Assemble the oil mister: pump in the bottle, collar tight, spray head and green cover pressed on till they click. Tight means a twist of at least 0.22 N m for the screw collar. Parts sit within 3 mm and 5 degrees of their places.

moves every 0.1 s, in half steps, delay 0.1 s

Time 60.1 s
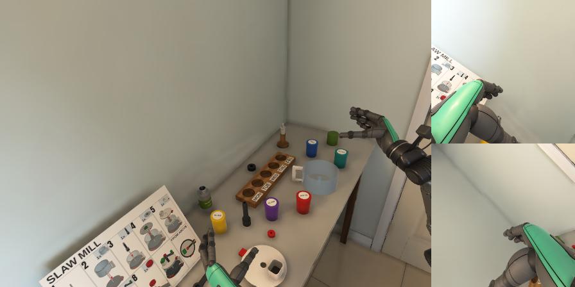C533 R587606413419499559558479579096t515488623i521606624m504606625r487607622l472604602e642690349 L491641343529505596590533471096t515512623i521394624m504394625r487393622l472396602e515711236

hold
R501492498e478502495 L501492498e509496505
R503476497e443496486 L501476498e523486514
R503458497502500501500e426482477 L501458496502500501500e532470518
R503448497e424466474 L501448496e531460520
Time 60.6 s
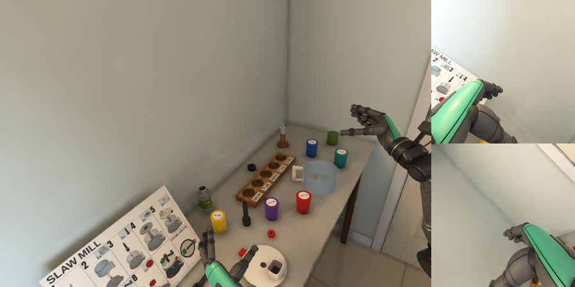C533 R587602412419499559558479579096t515488623i521606624m504606625r487607622l472604602e636690348 L491637343529505596590533471096t515512623i521394624m504394625r487393622l472396602e517710238

R503446499e426456477 L501446498e527456521
R500454500e437456474 L500454500e522456515
R497464503e448458471 L499462502e522458509
R499472504e452462466 L497472501e524460503
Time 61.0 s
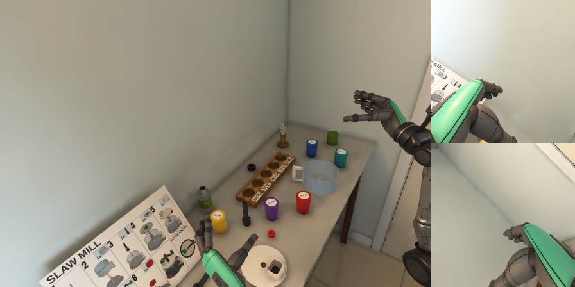C533 R587591412419499559558478579096t515488623i521606624m504606625r487607622l472604602e621681343 L491626343529505596590533471096t515512623i521394624m504394625r487393622l472396602e522701242

R499484504498502499500e453472462 L497484501498500499500e526468498
Re464486474 L499498502e519484500
L499502502
R499502502
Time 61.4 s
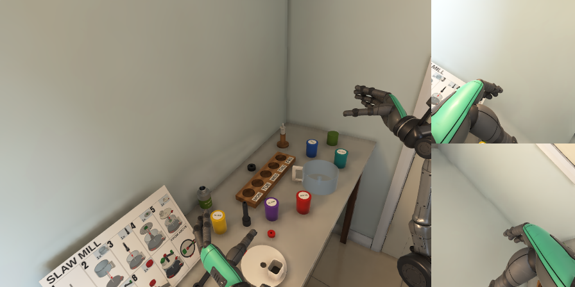C533 R587589412420500559558479579096t515488623i521606624m504606625r487607622l472604602e612675336 L491623343529505596590533471096t515512623i521394624m504394625r487393622l472396602e527694242

hold
hold
R497508495499494496500e525506506 L497500484493502502500e468496475
R492522491499488489500e558512510 L491504468486506506500e435488448
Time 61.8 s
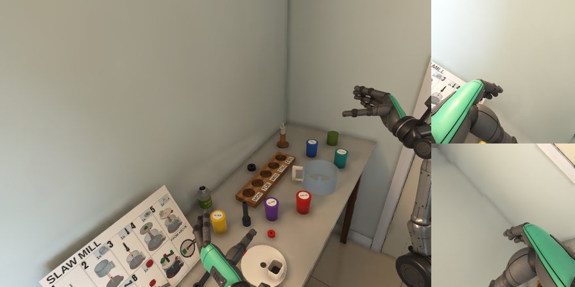C533 R587590413419501558557478580096t515488623i521606624m504606625r487607622l472604602e613676337 L490624342529507595590532470096t515512623i521394624m504394625r487393622l472396602e525694241

R490536486498482480500e586516512 L484508451477510507500e420480433
R488546484497476476500e586514508 L479512439470512509500
R488550484496474474500e567512500 L479512435467514511500
R487552481496474474500e552508495 L479514435465514512500
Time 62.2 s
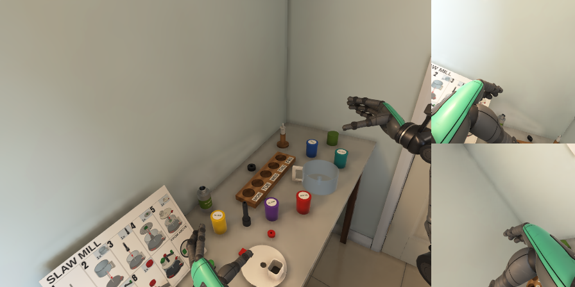C533 R584598410413513547542473587096t515488623i521606624m504606625r487607622l472604602e626679338 L487627332535525590585531458096t515512623i521394624m504394625r487393622l472396602e512691230

R489552476496474474500 L479514435465514512500
R489550474493472475500 L479514433465514512500
R493544475493474477500 L477516434465514510500
R495540475494478479500 L477516434465514510500
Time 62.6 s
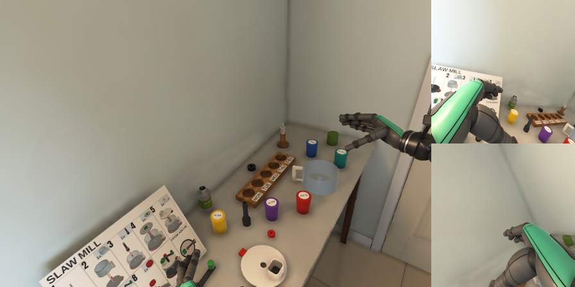C533 R582611403409534526516471594096t515488623i521606624m504606625r487607622l472604602e638681337 L482631315541552575577524441096t515512623i521394624m504394625r487393622l472396602e498681215

R496536474495480482500 L476516436465514512500
R496534474495480482500 L478514437465514512500
R498538468494478479500 L479516435465514510500
R497544461491476476500 L478516437465514510500
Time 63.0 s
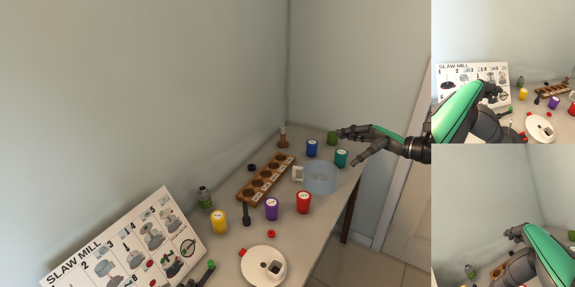C533 R581619397412545513500474596096t515488623i521606624m504606625r487607622l472604602e642681336 L478635302542570557570515430096t515512623i521394624m504394625r487393622l472396602e493675210

R501546456489474476500 L477516438467512511500
R502544453488472477500 L480514443469512511500
R505544449488472477500 L485512455477510507500
R506542447488472477500 L490508472484506505500
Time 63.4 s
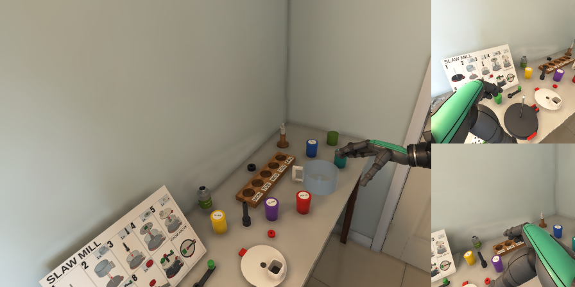C533 R581629387420559492478483596096t515488623i521606624m504606625r487607622l472604602e647681335 L473639288540584536562504422096t515512623i521394624m504394625r487393622l472396602e489668205

R506540447488472479500 L494504486491504503500
R507536452487474481500e527492500
R505528464490480484500e533488502 L500498500
R503520476493486487500e529488503
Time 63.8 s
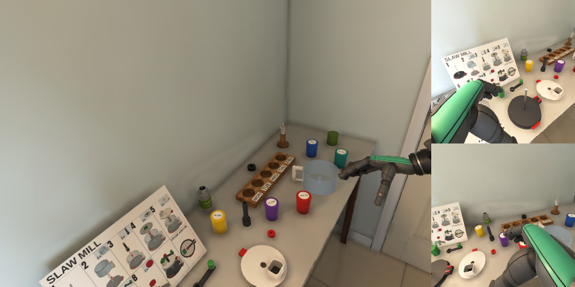C533 R583638375433569472458496591096t515488623i521606624m504606625r487607622l472604602e652680334 L472640285540587530560500420096t515512623i521394624m504394625r487393622l472396602e488666204

R502510488e516494501
hold
hold
hold
hold
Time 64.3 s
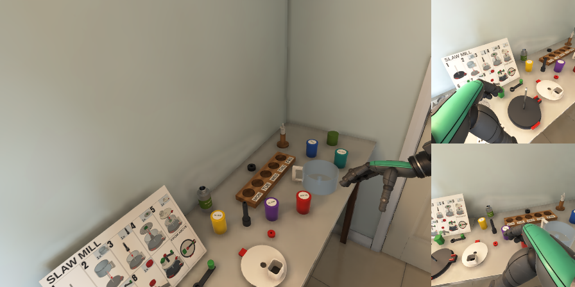C533 R583640373437570468454500589096t515488623i521606624m504606625r487607622l472604602e656679334 L472640285540587530560500420096t515512623i521394624m504394625r487393622l472396602e488666204

hold
B502498499
B506493498
B511488497
B516484496
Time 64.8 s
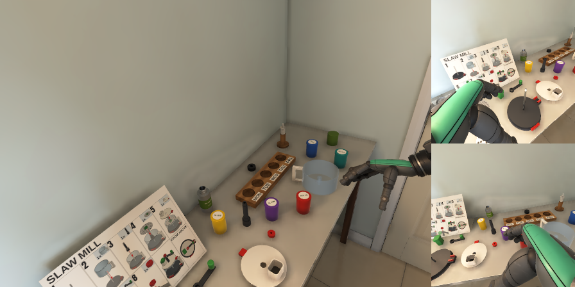C533 R584639374437571468455499589096t515488623i521606624m504606625r487607622l472604602e657679335 L473640287540586530560501420096t515512623i521394624m504394625r487393622l472396602e488666206

B520479495
B524475494
B528471492
B532467491
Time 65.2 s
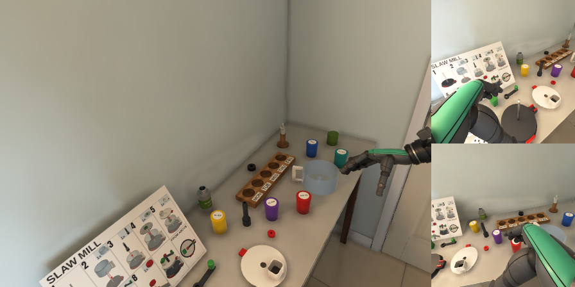C533 R589640388436570469456500590096t515488623i521606624m504606625r487607622l472604602e661679346 L477640303540587530558500419096t515512623i521394624m504394625r487393622l472396602e490666219

B535463491
B538460490
B540457489
B542455488
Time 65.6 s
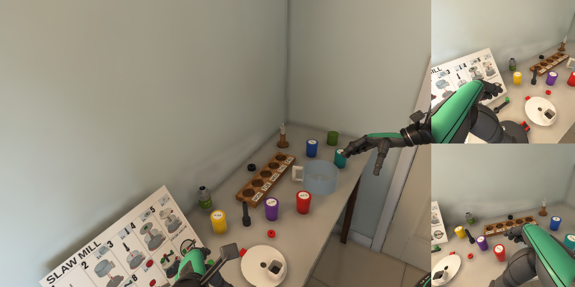C533 R599640410435571471459500591096t515488623i521606624m504606625r487607622l472604602e669679365 L484640328541587528556500417096t515512623i521394624m504394625r487393622l472396602e495666243

B544453488
B546452488
B547451487
B547451487
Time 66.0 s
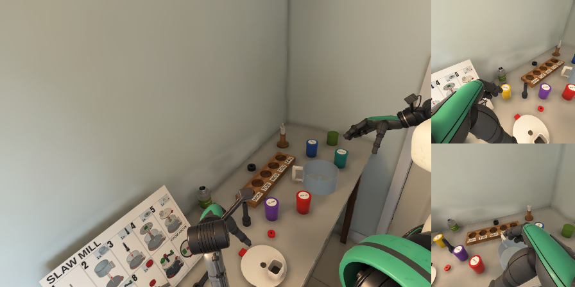C533 R612640436434570473462500593096t515488623i521606624m504606625r487607622l472604602e680679389 L494640359542587527553500415096t515512623i521394624m504394625r487393622l472396602e501666273

B546451487
B545451488
B545452488
B544454488
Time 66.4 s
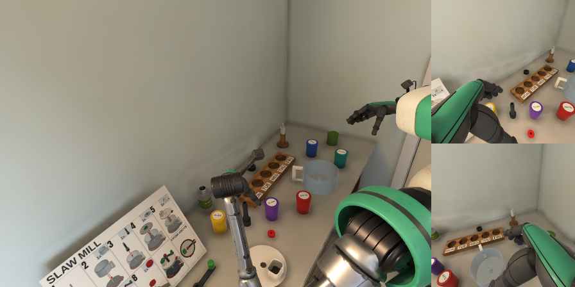C533 R626640464433570476466500594096t515488623i521606624m504606625r487607622l472604602e692679413 L505640391543587525550500413096t515512623i521394624m504394625r487393622l472396602e510666304

B541457488
B539459489
B537462490
B533465491
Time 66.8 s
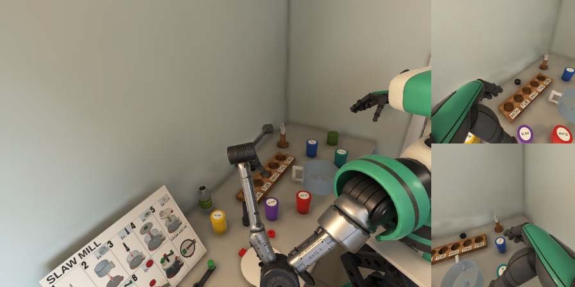C533 R640640487432570478469500595096t515488623i521606624m504606625r487607622l472604602e704679435 L517640419544587523547500412096t515512623i521394624m504394625r487393622l472396602e518666332

B529469492
B526472493
B522477494
B518482496
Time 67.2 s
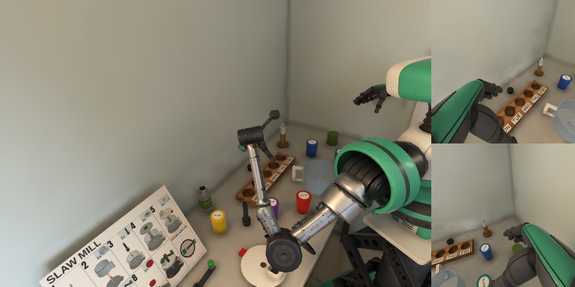C533 R650640504432570480471500596096t515488623i521606624m504606625r487607622l472604602e714679451 L525640438545587522545500410096t515512623i521394624m504394625r487393622l472396602e525666353

B513486497
B509491498
B504496499
hold
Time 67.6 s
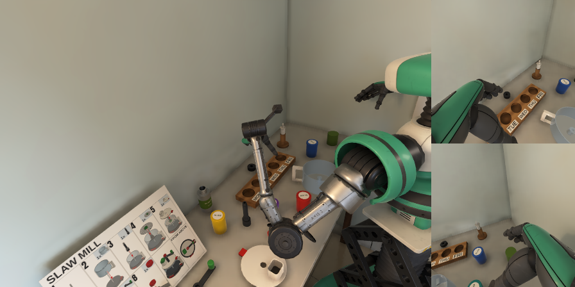C533 R654640510432570480472500596096t515488623i521606624m504606625r487607622l472604602e718679458 L529640445545587522544500410096t515512623i521394624m504394625r487393622l472396602e528665362

hold
hold
hold
hold
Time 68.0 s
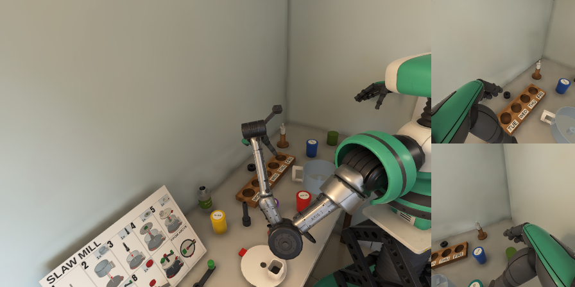C533 R654640509432570480472500596096t515488623i521606624m504606625r487607622l472604602e718679458 L528640445545587522544500410096t515512623i521394624m504394625r487393622l472396602e528666362

E506505
E527522
E558547
E586571
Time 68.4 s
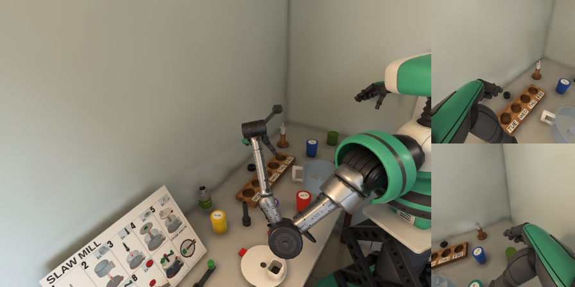C533 R654640510432570480472500596096t515488623i521606624m504606625r487607622l472604602e718679458 L528640445545587522544500410096t515512623i521394624m504394625r487393622l472396602e528666362

E600582
E591575
E563552
hold
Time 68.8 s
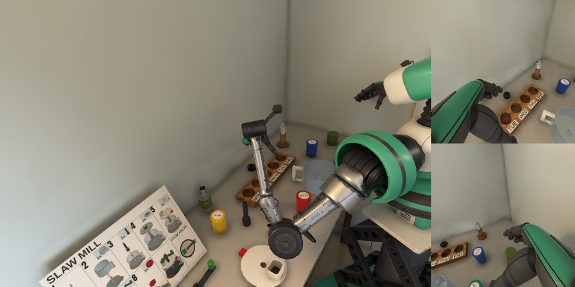C533 R654640510432570480472500596096t515488623i521606624m504606625r487607622l472604602e718679458 L528640445545587522544500410096t515512623i521394624m504394625r487393622l472396602e528666362

hold
hold
hold
hold
hold
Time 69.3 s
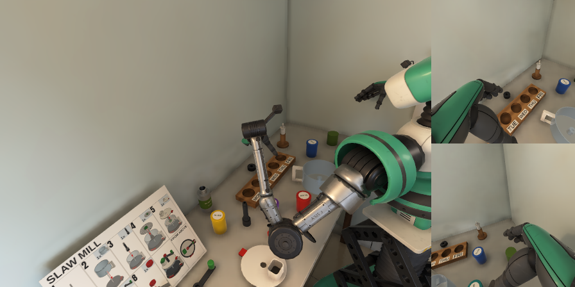C533 R654640510432570480472500596096t515488623i521606624m504606625r487607622l472604602e718679458 L528640445545587522544500410096t515512623i521394624m504394625r487393622l472396602e528666362

hold
Li499500500m500504500
Li498500500m500524497r500516501l500505503
Li496500500m501551480r500544493l502529507
Li495500500m502556456r502563465l506558492
Lm502536456r503550448l507560463
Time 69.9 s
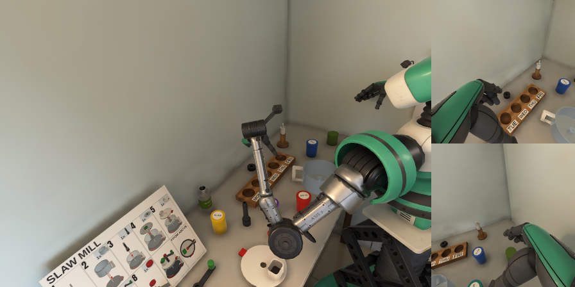C533 R654640510432570480472500596096t515488623i521606624m504606625r487607622l472604602e718679458 L528640445545587522544500410084t515512623i518395624m505432616r487423620l473413609e528666362

Lm501514472r502522456l505535454
Lr501504479l501509468
Lm500501495l500498488
Lt500499500i500502500r500500495l500500494
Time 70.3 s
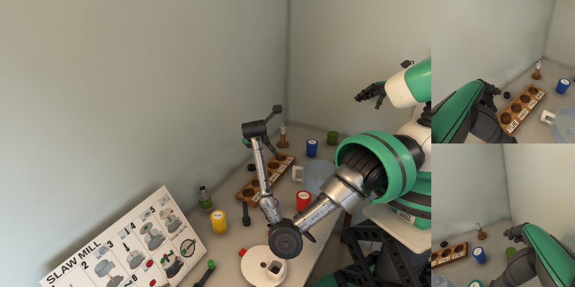C533 R654640510432570480472500596096t515488623i521606624m504606625r487607622l472604602e718679458 L528640445545587522544500410071t515512623i515396624m506457578r490460571l478461565e528666362

L506504515500498500500t500493501i500507501
L514508535500494500500t500488502i500512501
L521514558499490502500t500485501
L528520576499486502500t500487500
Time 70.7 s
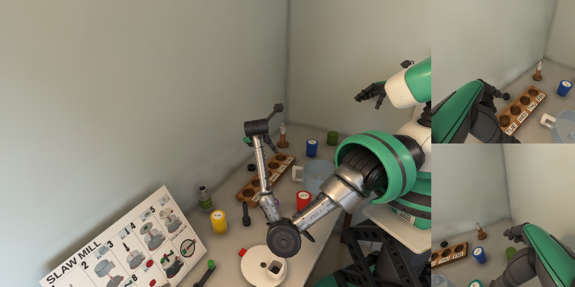C533 R654640510432570480472500596096t515488623i521606624m504606625r487607622l472604602e718679458 L530641450544587523547500411057t515504624i515407627m506456575r490460566l478461560e528665362

L533522589499484502500t500490500i500506499
L535522593500484500500t500489500i500510500
L535524593500484500500t500490500i500510500e465442537
L535524593502482501500t500497500i500504500e474460558
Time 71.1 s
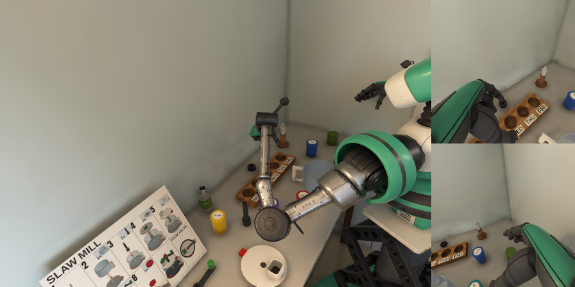C533 R654640510432571480472500596096t515488623i521606624m504606625r487607622l472604602e718679458 L537646469540588526556499417038t515490625i515416626m506456575r490460566l478461560e521655366

L532524594502482501500t500498500i500504500e490494584
L534524595502482501500t500498500i500503500e507524605
L536524596500482503500
L536524596500482503500i500503499m500500499
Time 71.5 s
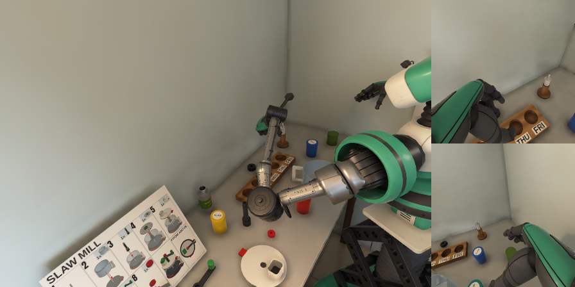C533 R654640510432571480472500596096t515488623i521606624m504606625r487607622l472604602e718679458 L545652492535589530567499426031t515485625i516422626m506456575r490460566l478461560e520654389

L538522596499484502500t500492499i500510499m500500497r500500498l501499498
L538522596499484502500t500499500i499500500m500500499r500501500l501500500
L537524595500482503500m500500501r500500501
L537524595502482501500r500500501l500500501
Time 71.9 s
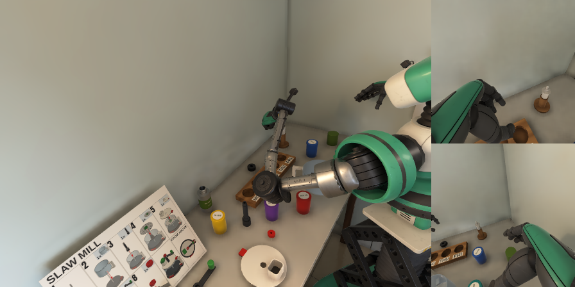C533 R654640510432571480472500596096t515488623i521606624m504606625r487607622l472604602e718678458 L552657509531589532574499433025t515481624i515426625m506456573r490460565l479461559e526656406

L537524595502482501500t500502500i500498500m500500501
L536524596499482502500
L536524596499484502500
L537524595500484503500
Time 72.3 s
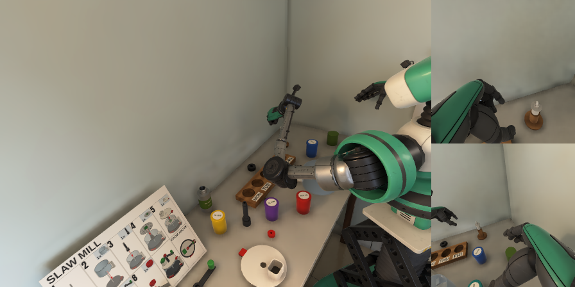C533 R654640510432571480472500596096t515488623i521606624m504606625r487607622l472604602e718678458 L560662530526590535582499443029t515484624i515423626m506456574r490460566l479461560e538656424

L536524589500484503500
L534524582500484503500
L524526558502488501500
L513530530
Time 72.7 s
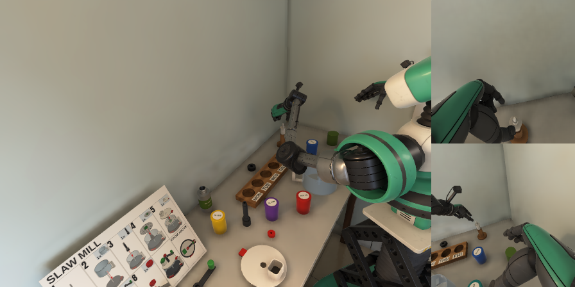C533 R654640510432571480472500596096t515488623i521606624m504606625r487607622l472604602e718678458 L567668548520591537588500452030t515484624i515422626m506456574r490460566l479461560e553651439

L503522510500498500500
hold
hold
hold
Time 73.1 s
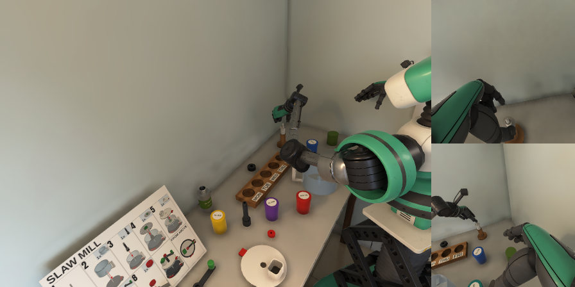C533 R654640510432570480472500596096t515488623i521606624m504606625r487607622l472604602e718679458 L567671550520591537588500453030t515484624i515422626m506456574r490460566l479461560e557651441

L502514497e494504495
L505530494e492512491
L503540492
L504542495
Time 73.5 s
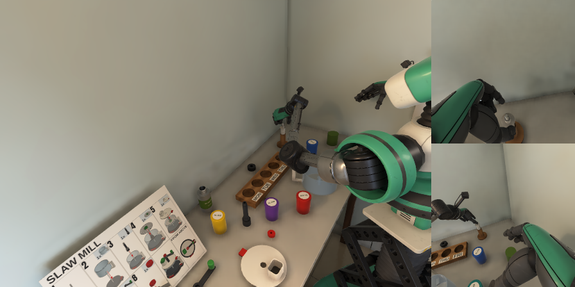C533 R654640510432570480472500596096t515488623i521606624m504606625r487607622l472604602e718679458 L568677549520591537588500453030t515484624i515422626m506456574r490460566l479461560e556653439

L501540498
L500534500
L500526500
L500516500
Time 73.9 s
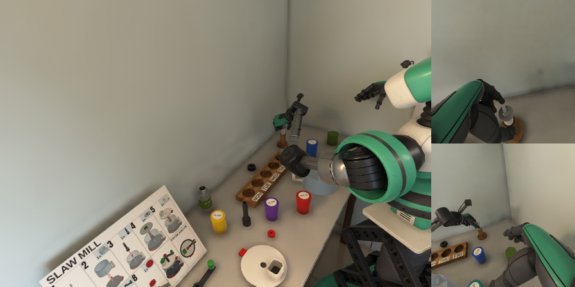C533 R654640510432570480472500596096t515488623i521606624m504606625r487607622l472604602e718679458 L568684549520591537588500453030t515484624i515422626m506456574r490460566l479461560e556656438

L501508498
L501502498
hold
hold
hold
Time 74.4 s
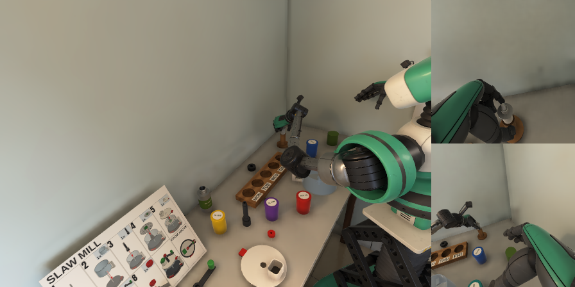C533 R654640510432570480472500596096t515488623i521606624m504606625r487607622l472604602e718679458 L568685549520591537588500453030t515484624i515422626m506456574r490460566l479461560e557657438

L499498502t500497500i500503500
Lt500491500i500509500
Lt500488500i500512500
Lt500488500i500513500
Lt500489500
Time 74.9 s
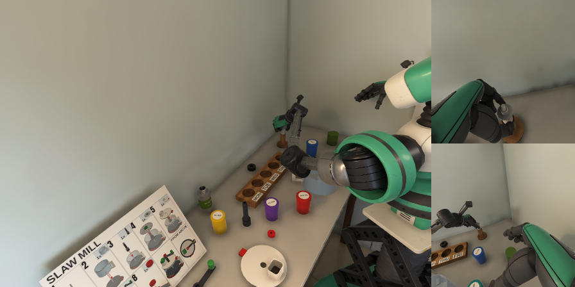C533 R654640510432570480472500596096t515488623i521606624m504606625r487607622l472604602e718679458 L568685549520591537588500453016t515475624i515432626m506456574r490460566l479461560e557656438

Lt500497500i501507500
Lt500499499i501505499
Lt501493497i502512496m500500498r500500498l500500498
Lt501485495i502516494m500500497r500500497l501500497
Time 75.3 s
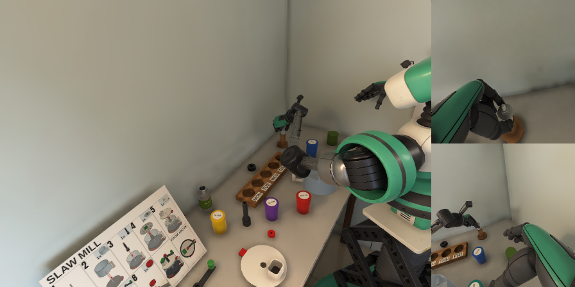C533 R654640510432570480472500596096t515488623i521606624m504606625r487607622l472604602e718679458 L568685549520591537588500453011t515472625i516437626m506456574r490460566l479461560e557656438

Lt502482494i502516494m500500497
Lt502482495m500500497r500500497l501499497
Lm500500497r500500497
Lm500500497l500500498
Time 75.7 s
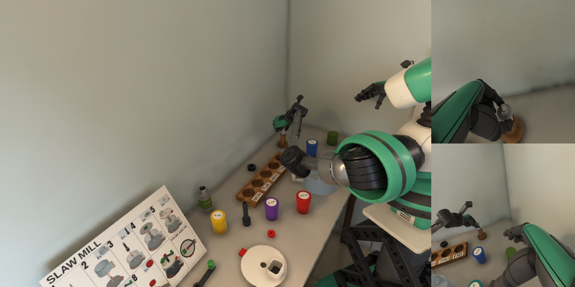C533 R654640510432570480472500596096t515488623i521606624m504606625r487607622l472604602e718679458 L568685549520591537588500453009t515471624i515438625m506456571r490460562l479460556e557656438

L500496500m500500497r500500497l500500498
L500478500
L500458500m500500497r500499497l500499498
L500444500
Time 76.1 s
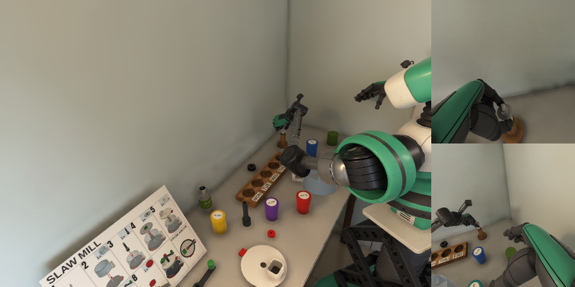C533 R654640510432570480472500596096t515488623i521606624m504606625r487607622l472604602e718679458 L568682549520591537589500453009t515470624i515438625m506456568r490460559l479460554e557656438

L501438498
L501436498m500500497r500499498l500499498
L497436498e493470510
L487436488500498500500e483472502
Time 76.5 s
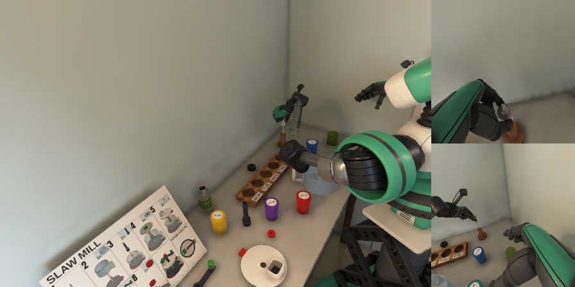C533 R654640510432570480472500596096t515488623i521606624m504606625r487607622l472604602e718679458 L568669549520591537588500453009t515470624i515438625m506456564r490459557l478459552e556651440

L474442471500494500500m500499499r499499499
L453460450500488500500
L434480431500484500500
L424490424500482500500
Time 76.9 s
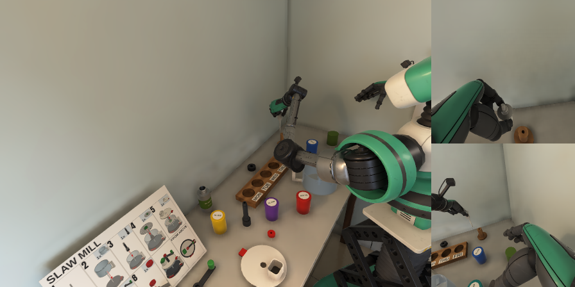C533 R654640510432570480472500596096t515488623i521606624m504606625r487607622l472604602e718679458 L560659542517591539591500459009t515470624i515438625m506455563r490458556l478458551e551648439

L424492421498482499500
L426492422498482499500e446510445
L426490422497482500500
L424490421499482502500
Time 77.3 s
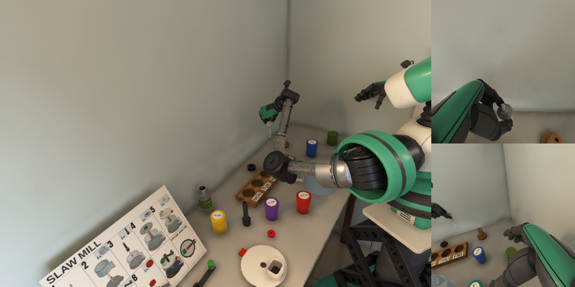C533 R654640510432570480472500596096t515488623i521606624m504606625r487607622l472604602e718679458 L544657525512590541596500472009t515470624i515438625m506455563r490458556l478458551e539653428

L424492421500484500500
L424492424498482499500
L424490424498482499500
L424490424497482500500e462494434
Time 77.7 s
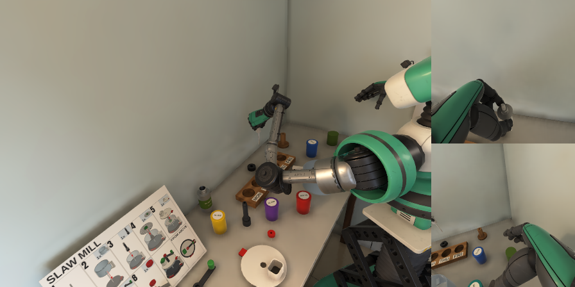C533 R654640510432570480472500596096t515488623i521606624m504606625r487607622l472604602e718679458 L528655509507590542599500484009t515470624i515438625m506455563r490458556l478458551e530654415

L426492422497482500500e464490431
L426490422500482500500e470490430
L426490422500482500500e474488431
L426490422497482500500
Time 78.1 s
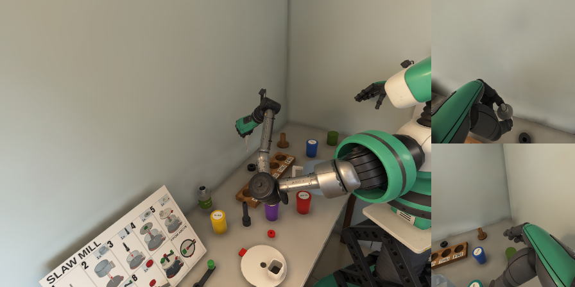C533 R654640510432570480472500596096t515488623i521606624m504606625r487607622l472604602e718679458 L509652490500590543600500499009t515470624i515438625m506455563r490458556l478458551e521652397

L426490425498482499500
L426490425500482500500
L427490424499482502500
L427488424499482502500e486466428
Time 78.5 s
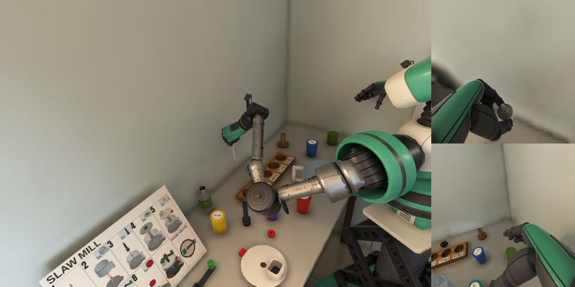C533 R654640510432570480472500596096t515488623i521606624m504606625r487607622l472604602e718679458 L494651476496590542599500511009t515470624i515438625m506455563r490458556l478458551e518649385

L427490424498482499500
L426490422498482499500
L426488425500482500500
L426488425499482502500
